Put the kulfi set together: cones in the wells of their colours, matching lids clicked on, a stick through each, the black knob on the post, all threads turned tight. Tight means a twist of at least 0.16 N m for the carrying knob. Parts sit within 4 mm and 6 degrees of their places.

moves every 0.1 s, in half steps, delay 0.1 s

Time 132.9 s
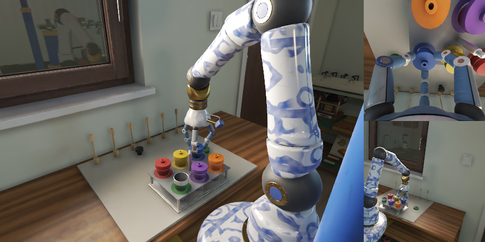C525 R517605421501600501404501472043t500471645i525515645m474516646e547497360

R500502500t500499500i500500501m500500501
Rt500499500i501501500m499501500
Rt500499500i501501500m499501500
Rt500498500i501501500m499501500
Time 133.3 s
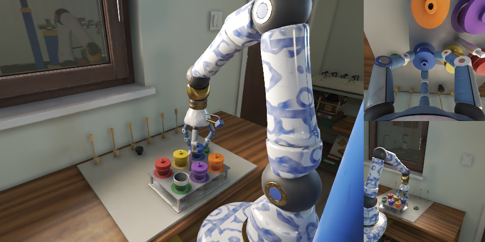C525 R517605421501600501404501472048t500469646i527516646m472517646e547498360

Rt500494500i505503500m496502500
Rt500492500i506503500m494503500
Rt500494501m495502500
R500496500t500498501i503501501
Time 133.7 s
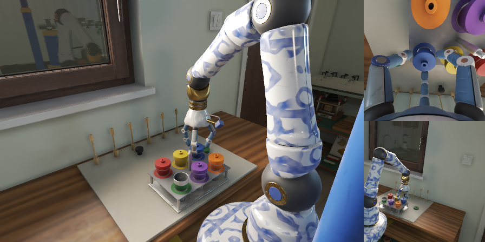C525 R517605421501600500404501472060t500461646i532519646m467520646e547498360

R500486500t500500501
R501472503
R506454517
R512444536
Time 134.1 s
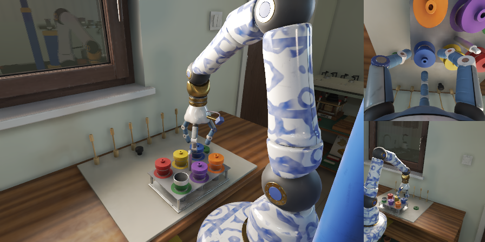C525 R517599423501600501404501472061t500461647i534519647m467520646e548497358

R520470563500494500500
R527508588499490502500
R531536597499490502500
R529548592499490502500
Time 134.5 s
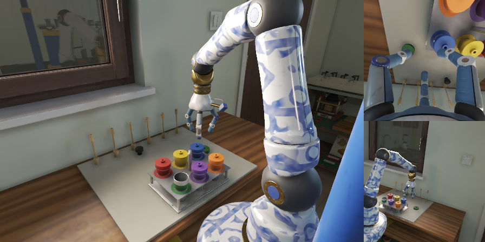C525 R522598439500600500406500467061t500461647i534519647m466520646e545501369

R524562573502492501500
R517574553
R508570527
R502560508
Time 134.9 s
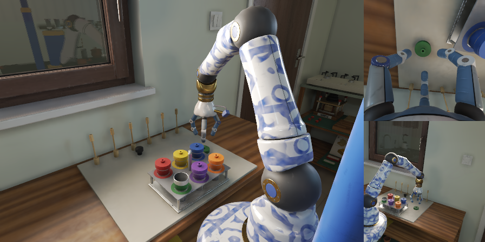C525 R526612451500600499407500464061t500461647i534519647m466520646e542508383

R500542500
R499526497
R500512500
R500504500
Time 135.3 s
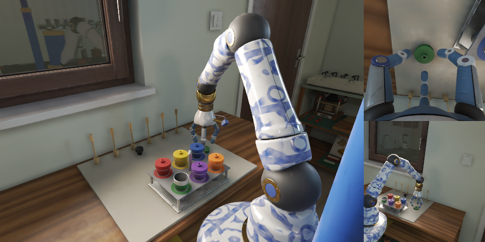C525 R526619451500600500407500464061t500461647i534519647m466520646e541510385

hold
hold
hold
R501506498
R501514498t500503500i497499500m502498500
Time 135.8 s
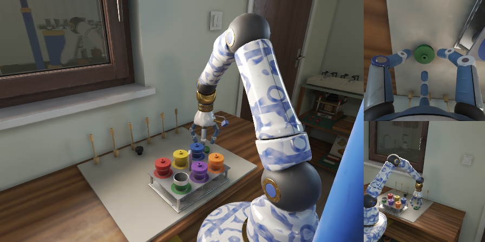C525 R526620451500600500407500464061t500461647i534519647m466520646e541510386

R501520498t500505500i492496500m506496500e489508508
R500524500t500505500i495497500m509494500
R498520499t500505500i495497500m504498500
R500514500t500505500i496498500m504498500
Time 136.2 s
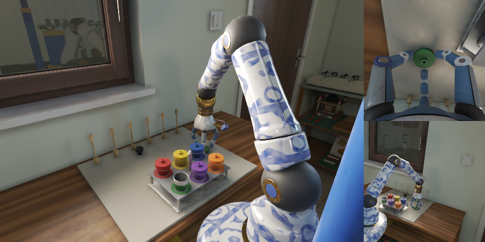C525 R526624451500600500407500464048t500467647i528516647m473516646e539511387

Rt500505499i493496498m505497499
Rt500515494i480488491m520488491
Rt500525488i468481481m532481481
Rt500526488i468481480m532481480
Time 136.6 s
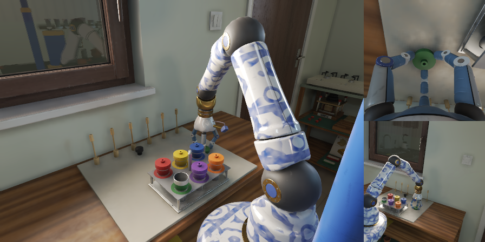C525 R526625451500600500407500464043t500470646i526515646m475515646e539512388

R500498500t500525489i469482482m531482482
R500488500i469481482
R500472500i469481481m531482481
R498444495
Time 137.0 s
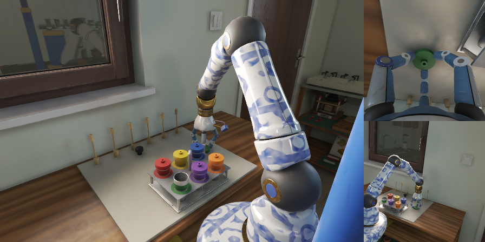C525 R526622451500600500407500464043t500470646i525515646m475515645e539511386

R497420489
R492406477
R487402465
R481410448498500499500
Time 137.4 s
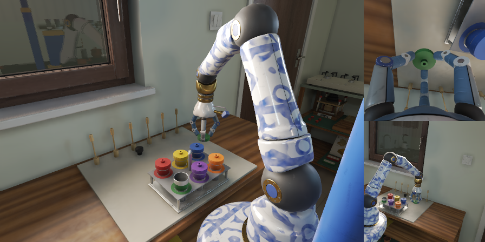C525 R525603446500600501407500464043t500470646i525515646m475515645e543503375

R475422434496504498500
R469438419491512495500
R464454409489520491500
R460474403487522491500
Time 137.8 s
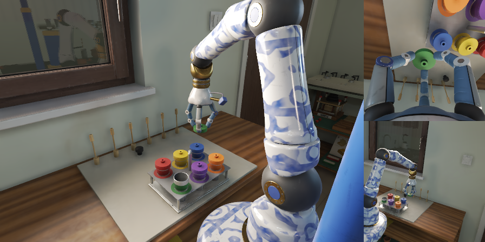C525 R518589430503600497404502472043t500470646i525515646m475515645e547498361

R459486400489520491500
R460496398490518492500
R459500397490518492500
R459504397489520491500
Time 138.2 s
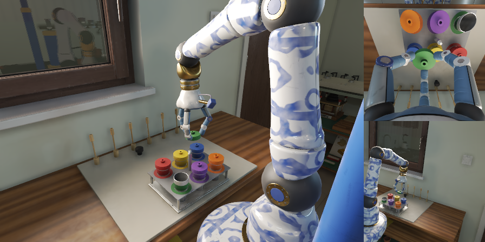C525 R510587408508599490401506485043t500470646i525515646m475515645e550496352

R460506398489520491500
R462508404489514494500
R467514411493510496500
R477530439
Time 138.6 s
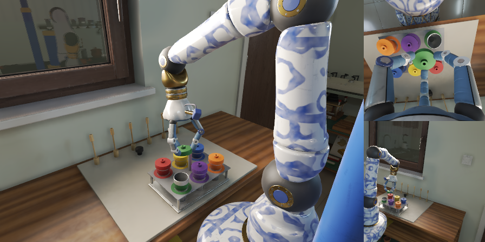C525 R502589387511598483401511496043t500470646i525515646m475515645e551495348

R487542470
R494536490
R499522497
R500512500
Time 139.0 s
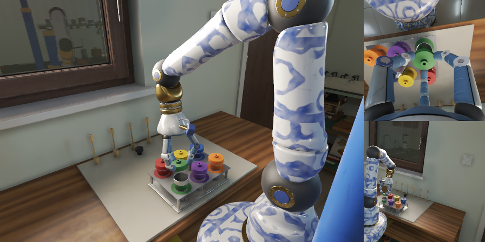C525 R500596383511598483401511497043t500470646i525515646m475515645e549495349

hold
hold
hold
Ri469481482m532483482
hold
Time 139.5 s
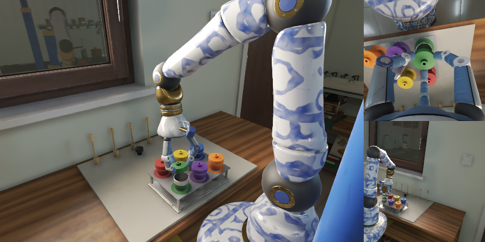C525 R500597383511598483401510497043t500470646i525515646m475515645e548495349

hold
R504508497498500499500
R505516496
R503520495498500499500
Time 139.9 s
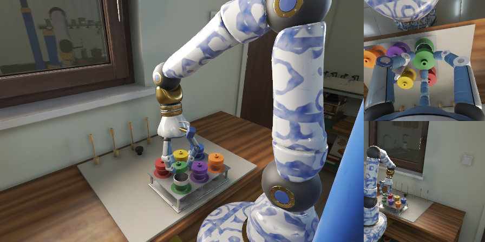C525 R500598383511598482401511496043t500470646i526515646m475515645e548496350

R504518493
R508512490
R509506489
R505502491501500503500
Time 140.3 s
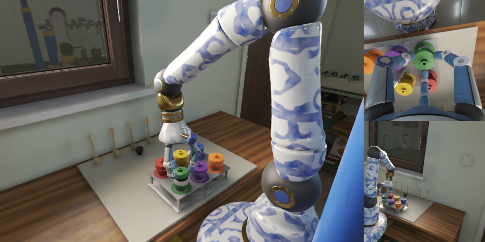C525 R502601381512598481401511496043t500470646i526515646m475515645e548496350

R503504495503500504500
R503506495514500508500
R502506496523500513500i469482482m530482482
R501504498522500514500
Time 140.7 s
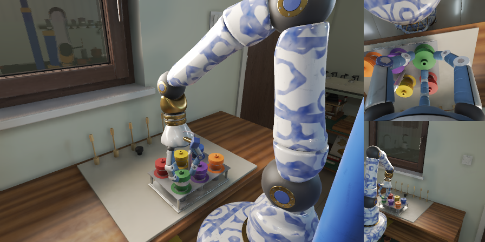C525 R502603380507599488400507497043t500470646i526515646m475515645e553495345

R499502502517500511500
R499502502511500506500
R500500500
hold
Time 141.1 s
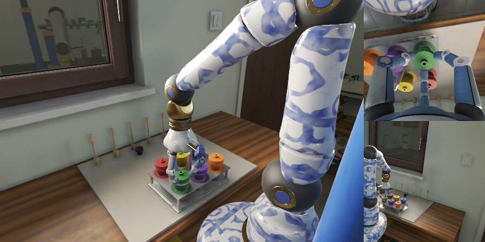C525 R502603380500600499400500497043t500470646i526515646m475515645e557494342

hold
R500504500
R500510500
R502512501
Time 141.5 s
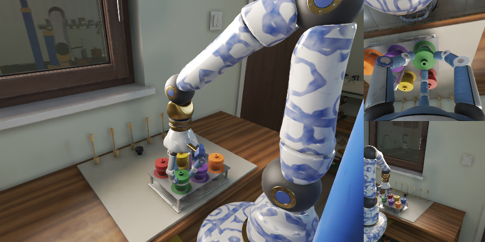C525 R502604380500600499400500497043t500470646i526515646m475515645e556494342

R502512501
R500516500
R500520500
Rt500526488i468481480m531482481
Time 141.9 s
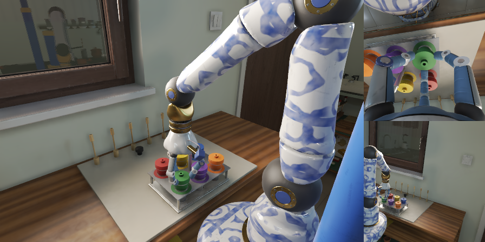C525 R502605380500600499400500497043t500470646i526515646m475514645e555494343

Rt500520492i474485487m525486488
R502508501t500507498i490494497m509495497
R503500499t500499500i500500501m500500501
Rt500499500i501501500m499501500
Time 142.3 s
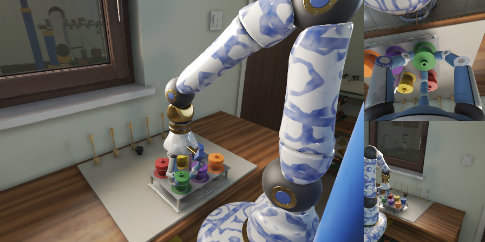C525 R502605380500600499400500497044t500469646i526516646m475515645e556494342

R500502500t500499500i501501500m499501500
Rt500498500i501501500m499501500
Rt500494500i505502500m495503500
Rt500493500i506503500m493504500
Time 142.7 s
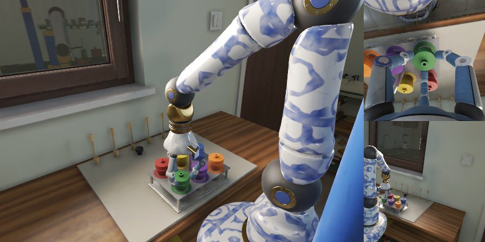C525 R502605380501600499400500497049t500466646i529517646m473516645e556495343

Rt500496500m494503501
R500498500
R500488500t500500501
R496474503t500502500i498499500m502499500
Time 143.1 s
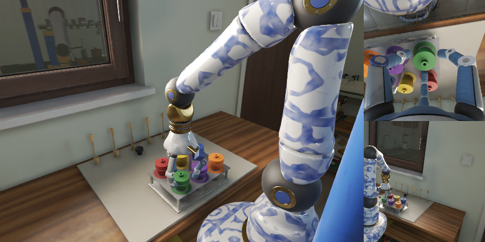C525 R502605380501600499400501497062t500461646i534520646m466520646e556494342

R480462519t500507500i493496500m507496500
R461456538t500512500i490494500m510494500
R444462551500504500500t500511500i490494500m510494500
R437472556501510503500t500511500i490494500m510494500
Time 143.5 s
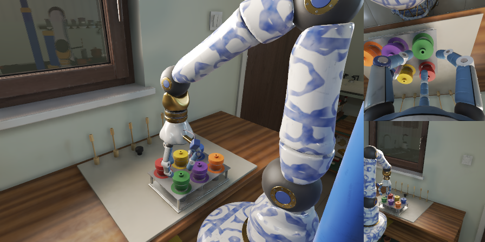C525 R496596386501600499400501498046t500470646i527516646m473516646e552495345

R440484554503520506500t500502500i498499500m501499500
R449488547506530510500t500508497i490494496m510494496
R449490547507536513500t500501500i499499500m502499500
R442490555507536513500t500503501i497498501m503498501
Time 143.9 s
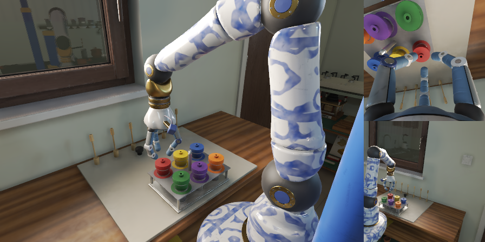C525 R484593397496600501401496515027t500478645i519511645m481511645e545496352

R433490563508534511500t500501502m500500502
R426490567508534511500t500508497i489494495m511494495
R422492571506534510500t500501500i499499500m501500500
R421492573505534512500
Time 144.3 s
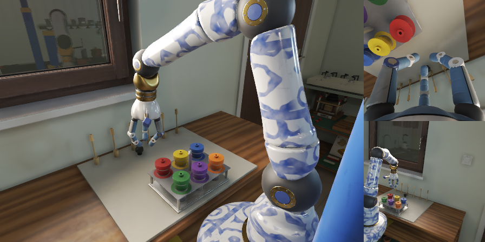C525 R469590411489599508409487540017t500483645i514508644m486508645e534501360

R423492569507534513500
R427492565508534511500
R432494561508536511500
R439494557507534513500
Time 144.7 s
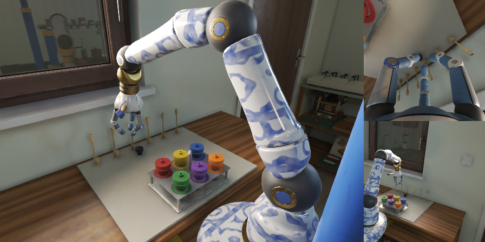C525 R453589426485598515423479561023t500480646i517510646m483510646e522508368

R440494554506526510500
R442496550505516507500
R450502545503508504500
R465506535
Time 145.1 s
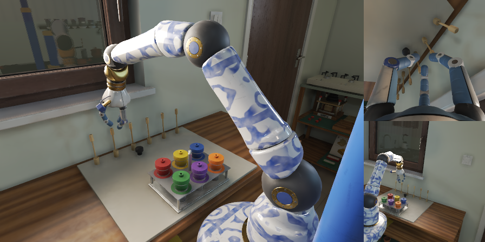C525 R440588437483596520436473572023t500480647i517510646m483510647e512517374

R480512519
R493514505
R498508499
R500504500
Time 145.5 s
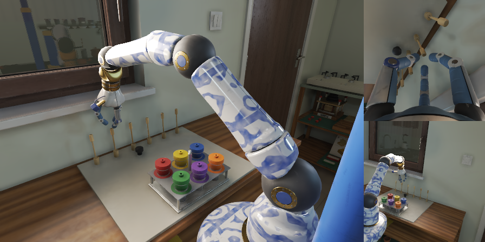C525 R436591441483596521436473572023t500480647i517510646m483510647e510520377

hold
hold
hold
R500508500
R497518501t500503500i498499500m502498500
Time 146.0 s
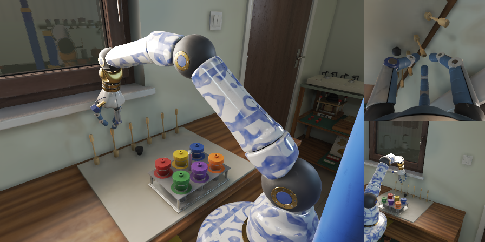C525 R436591441482596521436473572023t500480647i517510646m483510647e510520377

R497528501t500505500i496498500m504497500
R499534502
R499528502t500505500i496498500m505498500
R500516500t500505500i496498500m505498500
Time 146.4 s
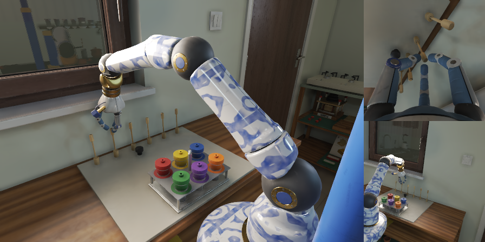C525 R436597441483596521436473572015t500485647i514508646m486508647e509522377

R500506500i496498500m504498500
Rt500507497i490495495m510494495
Rt500515491i479488486m521488485
Rt500518488i476486481m524486481
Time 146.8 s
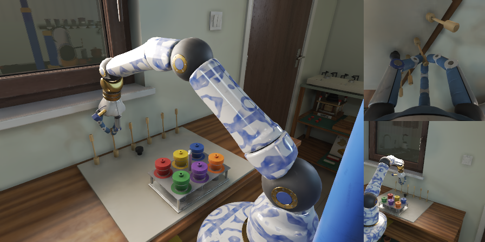C525 R436599441482596521436473572009t500489646i512507647m489506647e508522377

R500498500t500514491i480489486m519489486
R500488500m519489486
R501472498t500517490i477487483m523487483
R504448497t500519488i474485480m526486479
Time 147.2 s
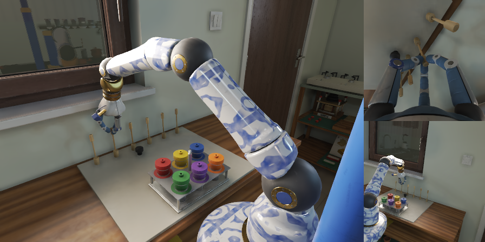C525 R436597441482596521436473572007t500489645i511506646m490505646e509521377

R509430491t500520487i473485478m527485478
R529426473
R550434455t500521487m528485478
R562450445500494500500t500521486i472484477m529485476
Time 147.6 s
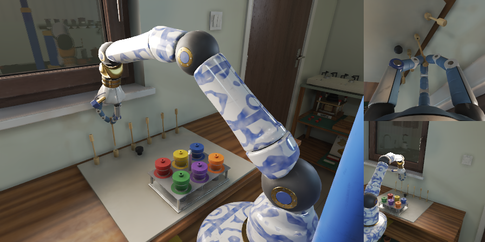C525 R440583437482596521436472572006t500490645i510506645m490505645e516513371

R560466446500484500500t500522486
R556476449498474499500
R557480451498468499500i471484476m530484476
R561482447498464499500
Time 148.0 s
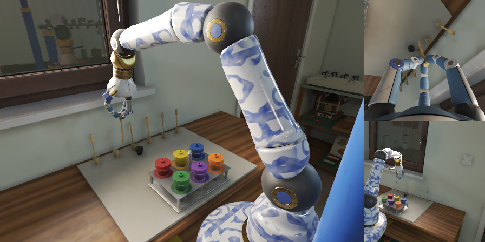C525 R452576426479596518427472562006t500490645i511506645m490505645e530502363

R570482440498464499500
R573482435496466500500
R576484432496466500500
R577486431498468499500
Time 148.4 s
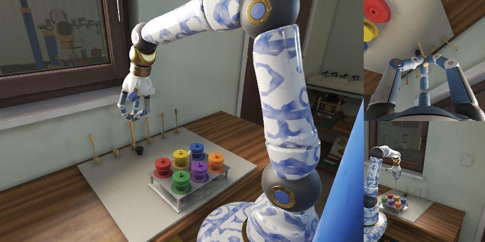C525 R467572413474596511414472542006t500490645i510506645m490505645e546496352

R578486429498468499500
R577486431496466498500
R573486435496464498500
R568488439498462499500
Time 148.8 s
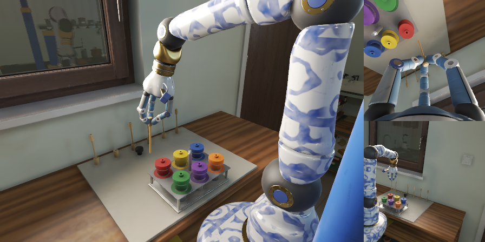C525 R484569398472596504406472520006t500490645i510506645m490505645e561494338

R563490444497464501500t500521487i472484477m530485476e560506462
R561490447496476498500
R559492448496486498500
R547500457
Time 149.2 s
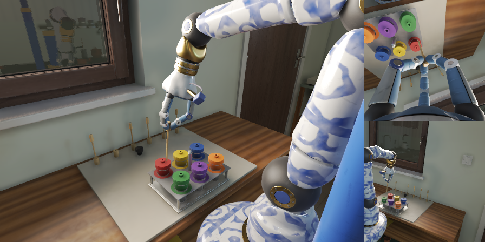C525 R497566385472596498404472500006t500490645i511506645m490505645e575497329

R532510472
R514516487
R505514496
R500510500
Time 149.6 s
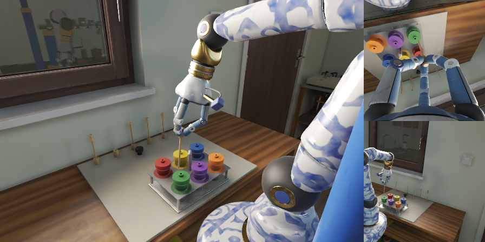C525 R503569380472596496404472499006t500490645i511506645m490505645e579498326

R500504500
hold
hold
hold
R499502502500500496500
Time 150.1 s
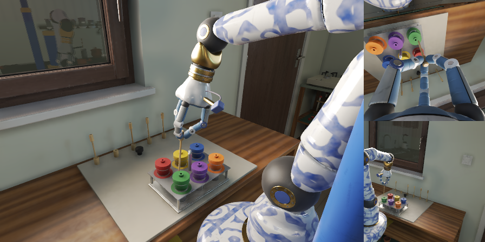C525 R503570380472596496404472499006t500490645i511506645m490505645e579498326

R498504504502500492500
R497504505502500492500
R496504503502500492500
R499506502501500494500
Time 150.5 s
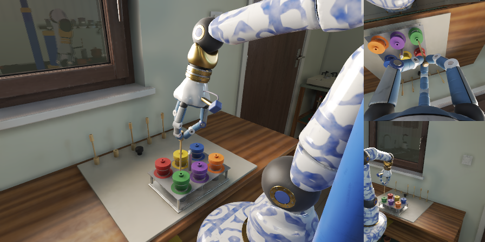C525 R503570380477597497403477498006t500490645i511506645m490505645e576497327

R499508502
R500510500
R500510500
R500512500
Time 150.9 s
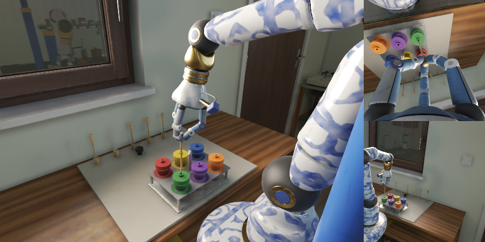C525 R503572381479598498402479498006t500490645i511506645m490505645e575497328

R500514500
hold
R500502500
Ri471484477m530486476
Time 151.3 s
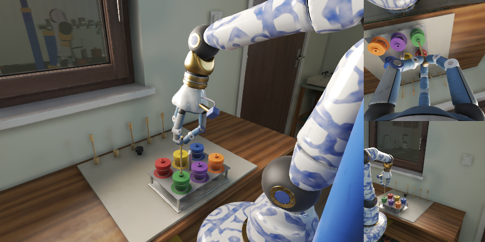C525 R502574381479598498402479498006t500490645i511506645m490506645e575497328

hold
R500502500
R500510500
R500520500
R500540500
R500556500
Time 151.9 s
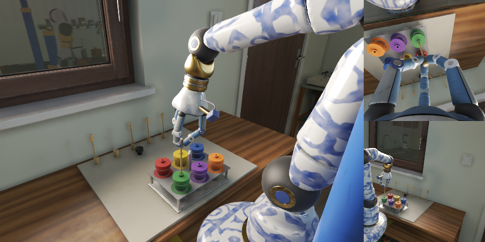C525 R502578381479598498402479498006t500490645i511506645m490506645e574496329

R500562500
R502560501
R502550501
R500540500
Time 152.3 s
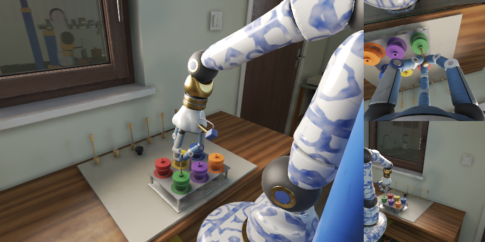C525 R503591381479598497402479498006t500490645i511506645m490506645e570495333

R500528500
R500516500t500516491i477488483m524489483
R500508500t500506497i491495495m509496495
R500504500t500499500i501500500m499500500
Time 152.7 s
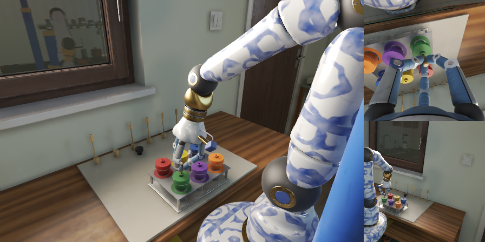C525 R503596380479598497402479498006t500490645i511506645m490506645e568495334

Rt500499500i501500500m499501500
Rt500498500i501500500m499501500
Rt500498500i501501500m499501500
Rt500496500i503502500m497502500
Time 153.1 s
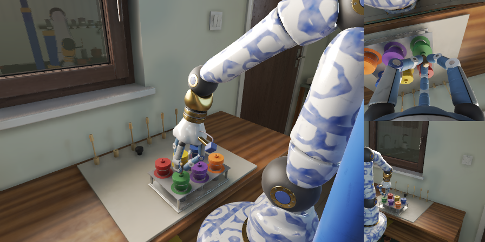C525 R503597381479598498402479498011t500487645i513507646m488507646e568495334

hold
Rt500497500m497501500
Rt500497501m497501500
Rt500497501i501501500
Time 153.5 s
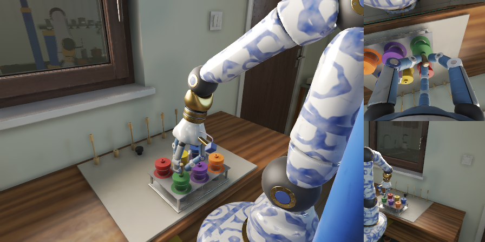C525 R503597381479598498402479498018t500484645i516509646m485509646e568495334

Rt500497501
Ri501501501m499501501
hold
hold
R500486500
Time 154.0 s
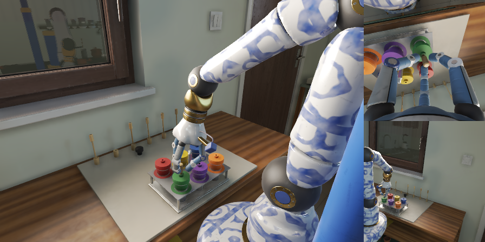C525 R503597381479598498402479498023t500481646i517510647m483510647e568495334

R496472503
R480456512
R462448523500502500500
R443460533499508502500
